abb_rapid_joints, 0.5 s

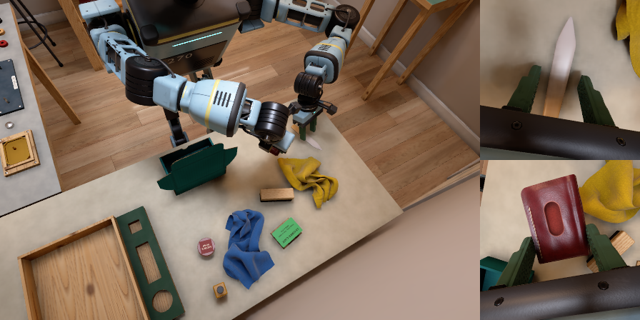R joints 138 -2 -111 52 138 -80 -74, 571 60 1031, -17 30 -94, 86 51 1, 62. L joints 115 54 -93 116 66 -82 80, 526 271 891, 33 10 -94, 28 -96 -1, 46. Torso joints 393. Base. Camera 881 -269 1738, -38 27 -89, 46 88 7
T_ROB_R: MoveAbsJ [138.1,-1.6,-110.9,51.5,138.0,-80.5,-74.1], vmax, fine, tool0;
T_ROB_R: g_MoveTo 62.0;
T_ROB_L: MoveAbsJ [115.0,54.2,-93.2,115.6,66.2,-82.3,79.7], vmax, fine, tool0;
T_ROB_L: g_MoveTo 46.4;
Set_torso [393.0];
Set_base [0.0,0.0,0.0];

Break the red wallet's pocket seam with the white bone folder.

T_ROB_R: g_MoveTo 52.0;
T_ROB_L: MoveAbsJ [113.3,53.7,-93.7,114.1,64.4,-80.6,79.4], vmax, fine, tool0;
